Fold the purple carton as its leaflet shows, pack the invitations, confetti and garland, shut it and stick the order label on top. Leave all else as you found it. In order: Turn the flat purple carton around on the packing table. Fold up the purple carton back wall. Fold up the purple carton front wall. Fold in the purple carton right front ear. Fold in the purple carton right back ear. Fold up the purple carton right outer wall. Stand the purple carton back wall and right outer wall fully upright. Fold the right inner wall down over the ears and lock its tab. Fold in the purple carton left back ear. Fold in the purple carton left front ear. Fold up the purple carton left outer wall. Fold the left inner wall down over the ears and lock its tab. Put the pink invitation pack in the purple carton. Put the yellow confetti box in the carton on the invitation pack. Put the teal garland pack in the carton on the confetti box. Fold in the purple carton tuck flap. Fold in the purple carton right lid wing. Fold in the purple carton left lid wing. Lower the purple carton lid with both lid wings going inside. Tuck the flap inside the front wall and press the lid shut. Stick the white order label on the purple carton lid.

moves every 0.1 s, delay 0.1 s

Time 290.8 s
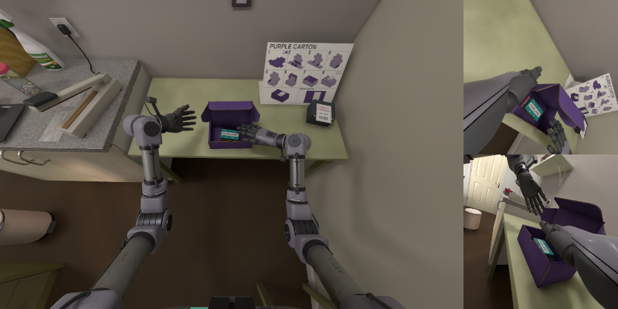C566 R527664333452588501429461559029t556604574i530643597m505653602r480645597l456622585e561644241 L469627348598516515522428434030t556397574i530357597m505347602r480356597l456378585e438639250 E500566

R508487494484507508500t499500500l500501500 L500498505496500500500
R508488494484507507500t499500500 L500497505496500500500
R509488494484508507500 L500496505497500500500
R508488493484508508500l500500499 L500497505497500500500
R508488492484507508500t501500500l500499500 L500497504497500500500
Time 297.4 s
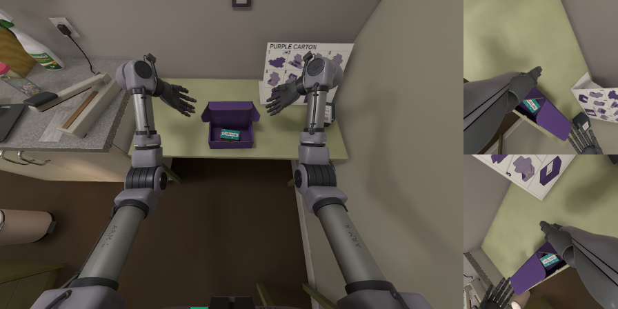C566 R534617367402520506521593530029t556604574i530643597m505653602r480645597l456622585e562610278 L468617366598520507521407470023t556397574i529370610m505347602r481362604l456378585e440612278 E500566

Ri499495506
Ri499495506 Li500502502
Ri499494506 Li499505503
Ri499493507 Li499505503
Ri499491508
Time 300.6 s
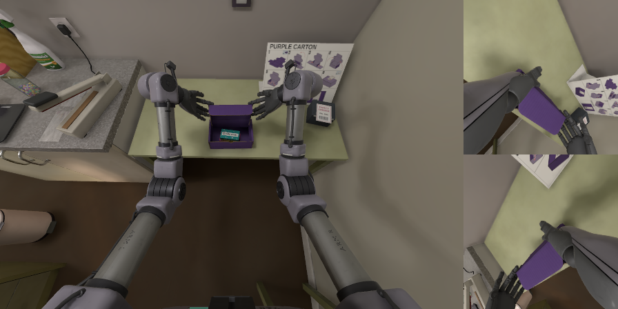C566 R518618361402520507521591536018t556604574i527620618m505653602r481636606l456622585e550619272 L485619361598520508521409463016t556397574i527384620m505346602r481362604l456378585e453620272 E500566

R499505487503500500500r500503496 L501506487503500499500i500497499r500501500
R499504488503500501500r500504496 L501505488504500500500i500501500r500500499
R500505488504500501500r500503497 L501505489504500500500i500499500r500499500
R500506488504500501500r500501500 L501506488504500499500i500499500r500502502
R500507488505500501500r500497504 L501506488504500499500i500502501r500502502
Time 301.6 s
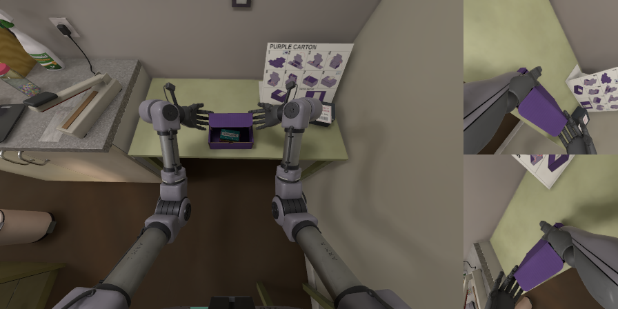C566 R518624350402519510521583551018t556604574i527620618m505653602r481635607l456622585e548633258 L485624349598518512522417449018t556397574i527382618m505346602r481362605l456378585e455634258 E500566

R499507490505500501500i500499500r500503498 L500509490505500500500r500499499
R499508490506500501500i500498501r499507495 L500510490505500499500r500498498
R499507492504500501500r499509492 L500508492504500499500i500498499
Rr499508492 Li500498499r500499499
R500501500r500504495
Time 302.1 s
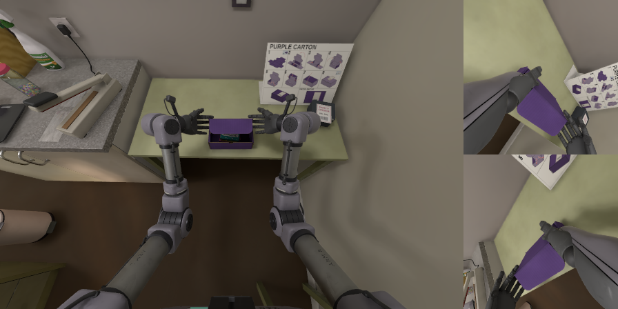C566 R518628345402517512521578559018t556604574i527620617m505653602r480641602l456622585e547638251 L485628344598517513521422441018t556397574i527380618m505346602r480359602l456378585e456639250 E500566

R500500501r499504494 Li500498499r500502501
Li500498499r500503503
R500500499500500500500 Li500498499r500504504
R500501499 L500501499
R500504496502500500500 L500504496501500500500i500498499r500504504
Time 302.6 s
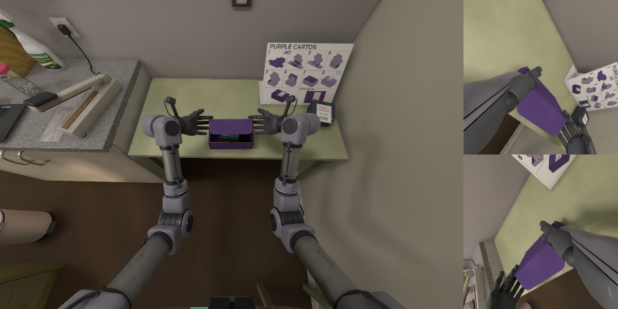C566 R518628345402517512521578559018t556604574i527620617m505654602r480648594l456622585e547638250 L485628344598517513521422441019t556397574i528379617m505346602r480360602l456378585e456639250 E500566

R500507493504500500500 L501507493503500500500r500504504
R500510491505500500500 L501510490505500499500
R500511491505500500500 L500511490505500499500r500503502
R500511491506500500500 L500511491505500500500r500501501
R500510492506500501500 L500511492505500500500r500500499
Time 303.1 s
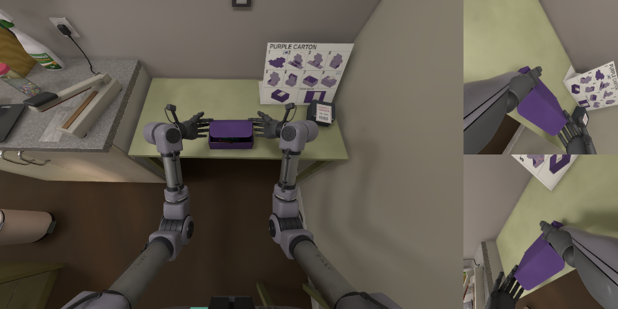C566 R518632342402516513521574564018t556604574i527620618m505654602r480648593l456622585e546642245 L485631341598516514521426436019t556397574i528378616m505346602r481362604l456378585e456642244 E500566

R501510492505500501500i500498501 L500512492505500499500
R501511492505500500500i500499501 L500511492505500499500
R500510495i500501500 L501509495r500501501
R500508497 L501509497
R500507498i500502499 L501508498
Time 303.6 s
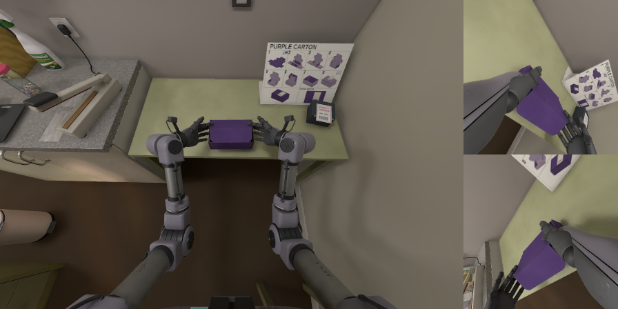C566 R518637338402515515521568571018t556604574i527619618m505653602r480648593l456622585e546645237 L485637338598515516522433429019t556397574i528378616m505346602r481361603l456378585e457646237 E500566

R500507498 L501508498r500502502
Ri500504498
Ri500504497 Li500501500
Ri501505496
Ri500502499 Li500499499
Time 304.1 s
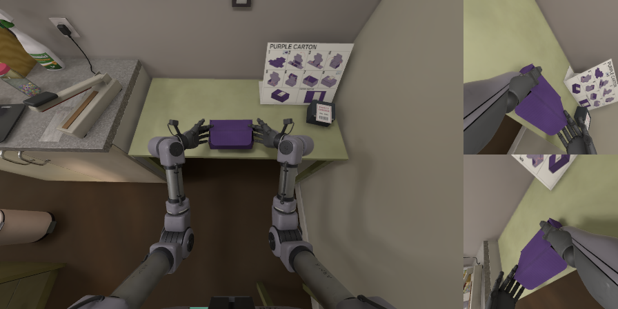C566 R518639337402515515521568570018t556604574i528621617m505653602r480648593l456622585e546646236 L485639337598515516522433429019t556397574i528378617m505346602r481361603l456378585e457646235 E500566

Ri500499500 Li500498499
Ri500498501 Lr500502502
hold
R501500500 L500500500i500498499
R503494503 L498494503i500498499
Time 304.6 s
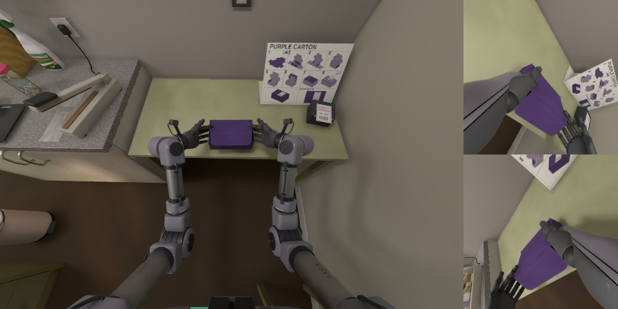C566 R518639338402515515521568570018t556604574i528620617m505653602r480648593l456622585e546646236 L485639337598515516522432430019t556397574i528379617m505346602r481362604l456378585e457646235 E500566

R504488506 L496488506
R505485509 L495485508i500498499
R506486509 L493485508
R510488507 L490488507r500501501
R513492505 L487492506i500501500r500499500
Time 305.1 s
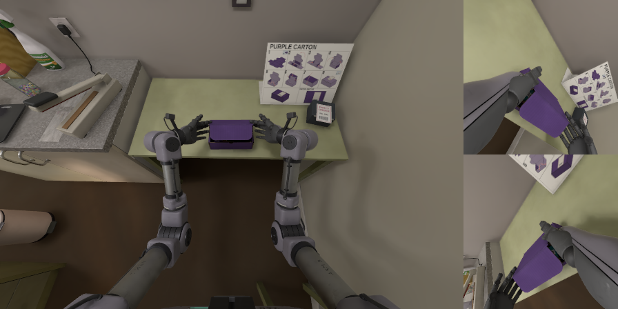C566 R520634341402515515521568570018t556604574i527620617m505653602r480648593l456622585e549644240 L483634340598515515521432430020t556397574i528377616m505346602r481363605l456378585e454645240 E500566

R516494505 L484494504i500502501r500499499
R517495504 L483495504i500501500r500499499
R518496504 L482495504
R516496504 L483496504i500498499
R510497503 L490498503
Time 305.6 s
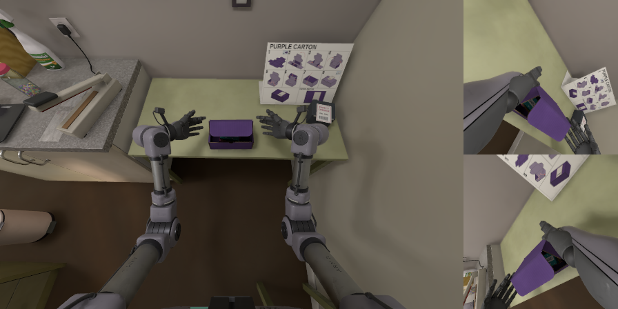C566 R528630343402515515521568570018t556604574i527620617m505653602r480648593l456622585e558643244 L475630343598515515521432430017t556397574i527382619m505346602r481362605l456378585e444644243 E500566

hold
Li500498499
L500500499
hold
hold
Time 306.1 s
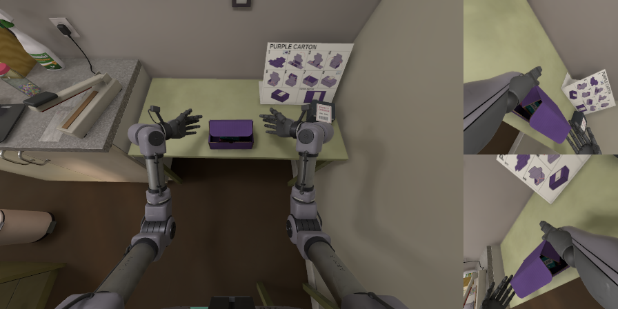C566 R531630344402515515521568570018t556604574i527620617m505653602r480648593l456622585e562642244 L472630343598514515521432430019t556397574i528379617m505346602r481362605l456378585e441643244 E500566

Li503478480r499493493
Li503476478
Li502483483
hold
hold
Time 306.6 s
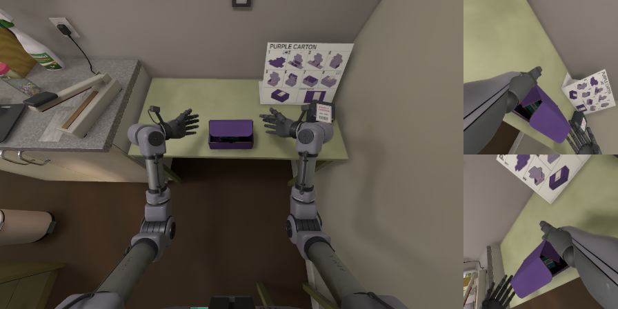C566 R531630344402515515521568570018t556604574i527620617m505653602r480648593l456622585e562643244 L472630343598515515521432430029t556397574i530360601m505346602r480356598l456378585e441643244 E500566

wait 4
Ri503523479r500497504
hold
Ri502518483
hold
hold
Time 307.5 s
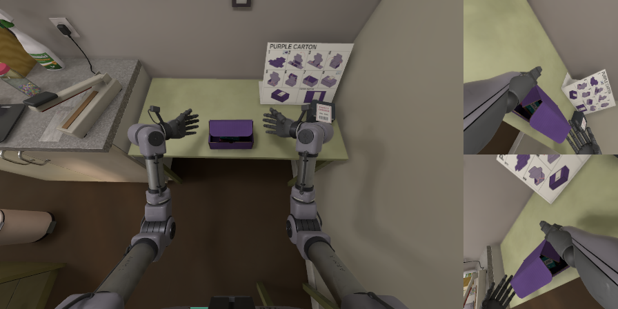C566 R531630344402515515521568570029t556604574i530642598m505653602r480645597l456622585e562643244 L472630343598515515521432430028t556397574i530360601m505346602r480355598l456378585e441643244 E500566

hold
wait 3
R505497479 L497501501505504504500
R510495459501499500500 L493502502509508508500
R511498454504496498500 L491503500511511509500
R509500463508492497500 L491503500512511509500
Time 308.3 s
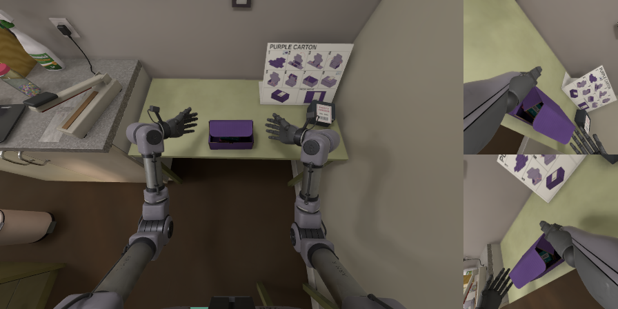C566 R533628333402515515521567571029t556604574i530643597m505653602r480645597l456622585e565645238 L471631343597520510520439423028t556397574i530360601m505346602r480355598l456378585e439643244 E500566

R506501476512490495500 L491502503513511510500
R504502485514489494500 L492502503512510510500
R502504490514488494500 L492503502511510509500
R501504492514488494500 L492503501512510509500
R501505494515488494500 L492502501512511509500
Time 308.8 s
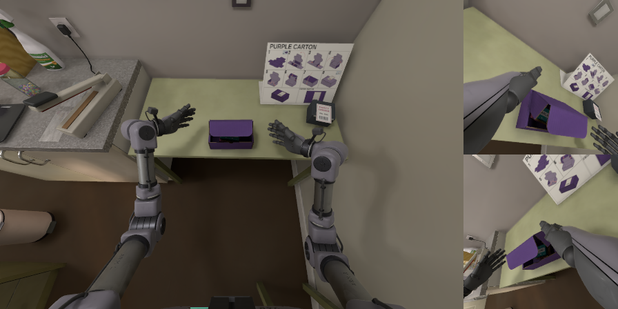C566 R536630323403523501512548587029t556604574i530643597m505653602r480645597l456622585e576647227 L466633344593536497512460409028t556397574i530360601m505346602r480355598l456378585e433641247 E500566

R501505495515488494500 L492502501512511510500
R501504496514488494500 L492502501512511510500
R500504496514489494500 L492503501512510510500
R500504496514489494500 L492502501511510509500
R500505496514488494500 L492502501511510509500
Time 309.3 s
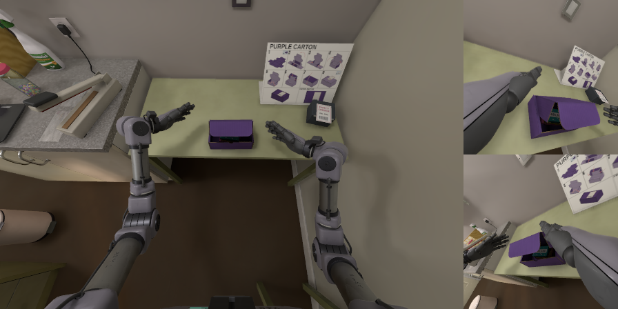C566 R536633320407535489497523597029t556604574i530643597m505653602r480645597l456622585e581646226 L462635344584553489499482402028t556397574i530360601m505346602r480355598l456378585e429638249 E500566

R500504496515488494500 L492502501512511509500
R500504496515489494500 L493503500512511509500
R500505496514489493500 L493502500512510510500
R500505496514488493500 L492503500512510510500
R500504496514488494500 L492502501511510510500
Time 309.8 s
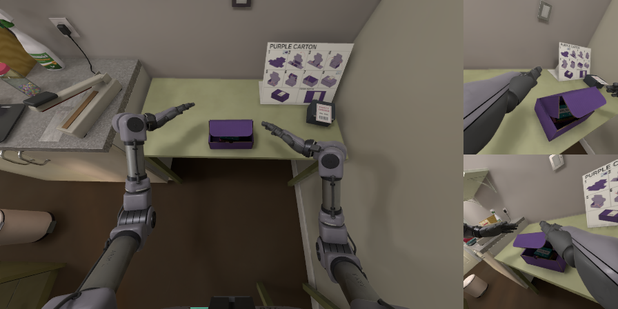C566 R536636317415550481477499597029t556604574i530643597m505653602r480645597l456622585e584645227 L457636344572568488481502402028t556397574i530360601m505346602r480355598l456378585e426636251 E500566

R500504496514489494500 L492503500511511509500
R499504496514489494500 L493503500512511509500
R499504496514489494500 L493503500512511509500
R499504496514489494500 L493502500511510510500
R500505495515488493500 L493503500511510510500
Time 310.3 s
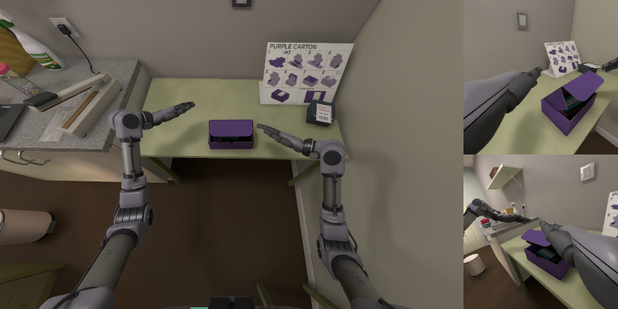C566 R536638315426564479457479588029t556604574i530643597m505653602r480645597l456622585e585644228 L453638344557581491461517409028t556397574i530360601m505346602r480355598l456378585e424635253 E500566

R500505495515488493500 L493503499512511510500
R500504495514489494500 L493503499512511509500
R499504495514489494500 L493503499512511509500
R498505495514488494500 L494503500511510509500
R498505495514488494500 L495504499511510509500
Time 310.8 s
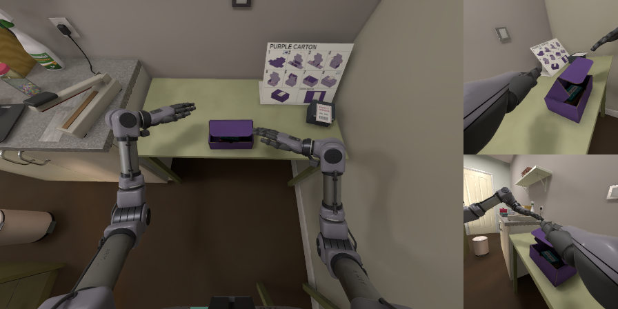C566 R537641313438577484437464569029t556604574i530643597m505653602r480645597l456622585e585644230 L449640344541591500441527424029t556397574i530359601m505346602r480355598l456378585e422634253 E500566

R498505495514489494500 L497504499512510509500
R497505495514489493500 L501504499512511510500
R495506495514489493500 L506504499511510509500
R493506495515488494500 L521504500509508507500
R490507495514488494500 L536505500505505504500
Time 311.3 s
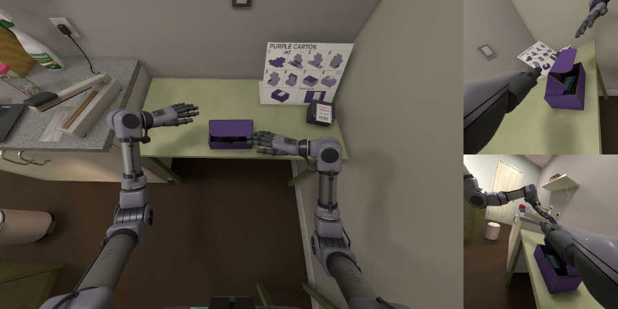C566 R535644310450587494421458544029t556604574i530643597m505653602r480645597l456622585e581645231 L449642345527595513424530442029t556397574i530359600m505346602r480355598l456378585e424634253 E500566

R480509496511490495500 L548505499502502502500
R467510499509493496500 L551504500
R455511501 L550503500
R452511502 L548503500
R467507501 L532502500
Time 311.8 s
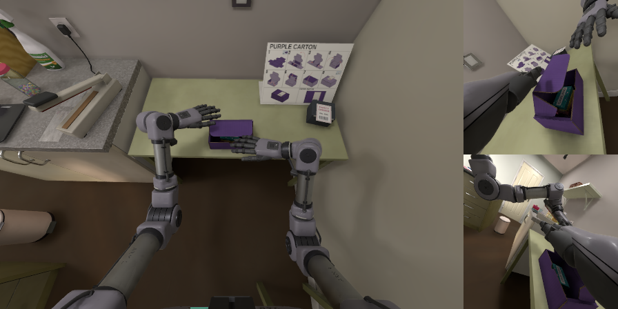C566 R520650310456590501414457527029t556604574i530643597m505653602r480645597l456622585e561648232 L473645344525596515422529445029t556397574i530359600m505346602r480355598l456378585e447638253 E500566

R487502500500500499500 L513501500
L501500500
hold
L500501500
L500506500
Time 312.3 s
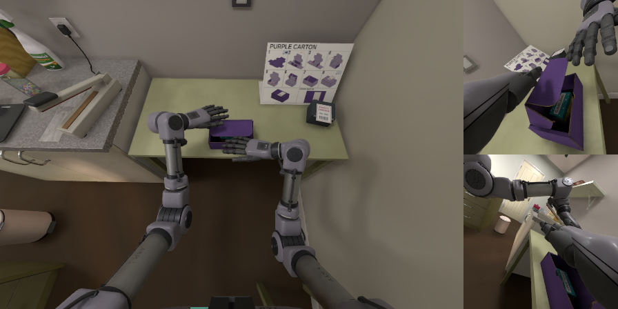C566 R514651310457590501413458527029t556604574i530643597m505653602r480645597l456622585e549648232 L479645344525596515422529445029t556397574i530359600m505346602r480355598l456378585e455637253 E500566

L500511500
L499513500
L499513499
L500512497
L500512494i500498497
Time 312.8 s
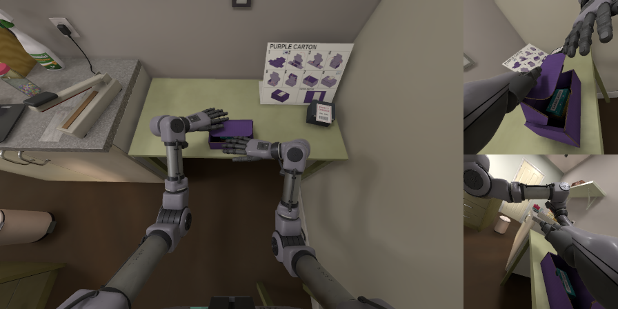C566 R514651310457590501413458527029t556604574i530643597m505653602r480645597l456622585e549648232 L478650344525596515422530445029t556397574i530358599m505346602r480355598l456378585e455638251 E500566

R500500500 L500512492
L500511490i500498497
L500510490
L500510490i500498496
L500506493i500498496
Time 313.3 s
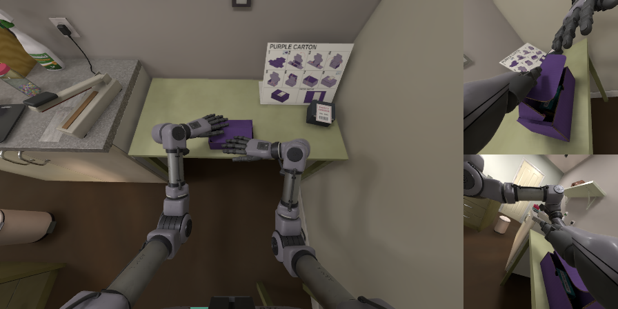C566 R514651310457590501413458527029t556604574i530643597m505653602r480645597l456622585e549648232 L478656340526595515422530445029t556397574i530358599m505346602r480355598l456378585e455641246 E500566

Li500498496
Li500499496
hold
Li500499496
R500501500 Li500500499
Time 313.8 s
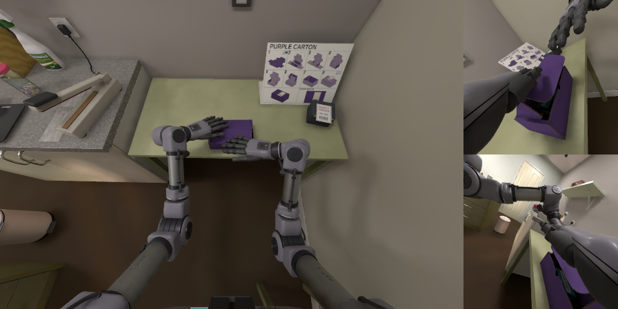C566 R514651310457590501413458527029t556604574i530643597m505653602r480645597l456622585e549647232 L478657339525596515422529445030t556397574i530356595m505346602r480355598l456378585e455642245 E500566

R500508503 Li500500501
R500515506 Li500501503
R501518507500499500500 Li500501503
R501518508 Li500502503
R500517509
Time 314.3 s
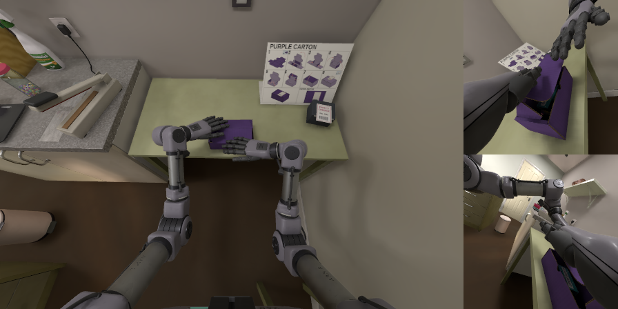C566 R515656312457590501413458526029t556604574i530643597m505653602r480645597l456622585e549647232 L478657339525596515422530445030t556397574i530356595m505346602r480355598l456378585e455642245 E500566

R500517509 L500501500i500502503
R500513508 L500501500
R500511507
R500509507l500501500
R500509507 Li500501501
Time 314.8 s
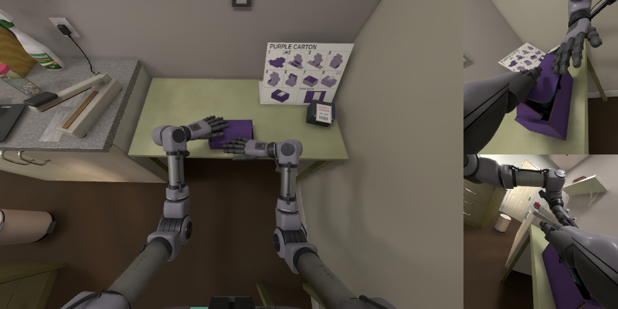C566 R514664317457590501413458526029t556604574i530643597m505653602r480645597l456622585e550647234 L478657339526595515422530445030t556397574i530356596m505346602r480355598l456378585e455642245 E500566

R500508507
R500507508l500500499
R500506509l500500499 Li500502503
R500506509
R500504506l500499502 Li500502502
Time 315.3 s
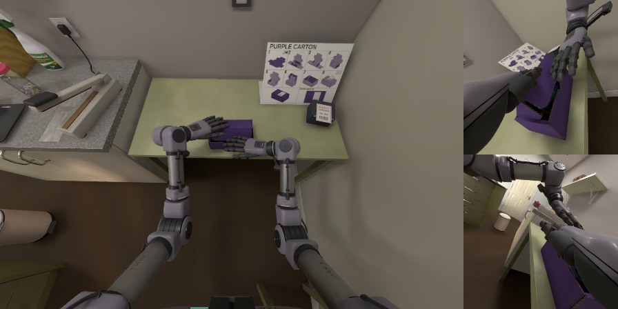C566 R515667321457590501413458526029t556604574i530643597m505653602r480645597l456623584e551646237 L478657339526595515422530445031t556397574i530355595m505346602r480355598l456378585e455642245 E500566

Rl500499502 Li500503503
R500500501l500498502
Li500502502
hold
Li500500499
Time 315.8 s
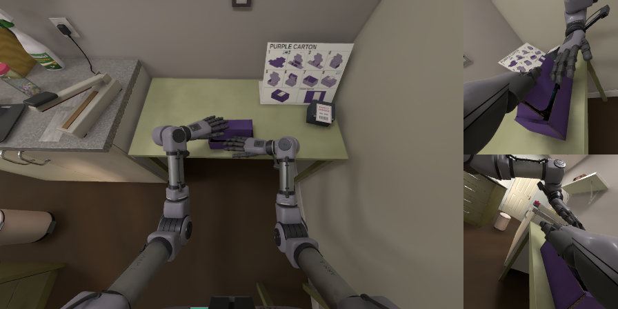C566 R514668322457590501413458525029t556604574i530643597m505653602r480645597l456620588e551645239 L479657339526595515422530445029t556397574i530359601m505346602r480355598l456378585e455642245 E500566

Li500499498
R500502503 L500503498i500499497
R501504505l500502496 L500505497i500499497
R501505504l499502496 L500507496i500498496
R501505502l499503495 L500507496i500497495
R500506500l499503494 L500507495i500497494
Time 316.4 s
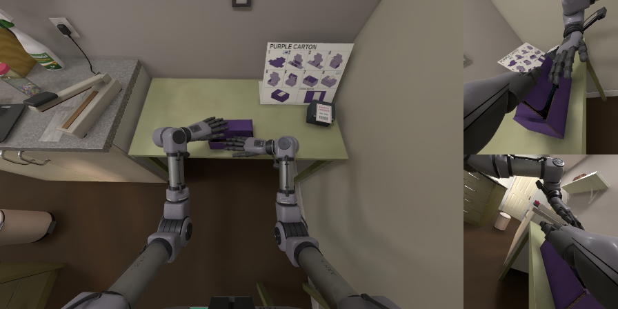C566 R515670323457590501413458525029t556604574i530643597m505653602r480645597l456619589e552645240 L478658338525595515422530445029t556397574i530359600m505346602r480355598l456378585e455643243 E500566

R500506499l499504493 L500507495i500496493
R500506499l499504493 L501507496i500497493
R500506500l499504492 L501507496i500500498
R500504500l499504492 L500505497i500501500
Rl499504493 Li500502503
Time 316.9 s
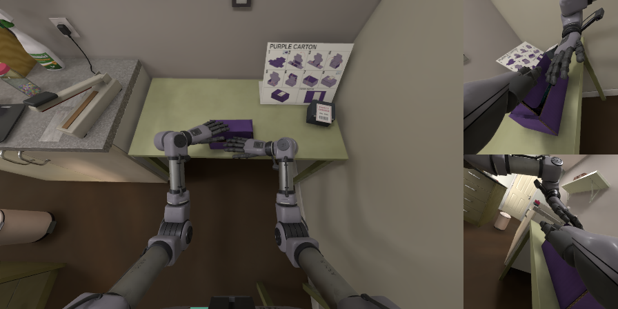C566 R515672322457590501413458525029t556604574i530643597m505653602r480645597l456623585e552645239 L478661336525595515422530444032t556397574i531353589m505346602r480355598l456378585e455644241 E500566

Rl499504491 L500501499
Li499503505
Rl499504491 Li499504506
Rl500502495 Li499505507
R500499500 L500503498i499505507
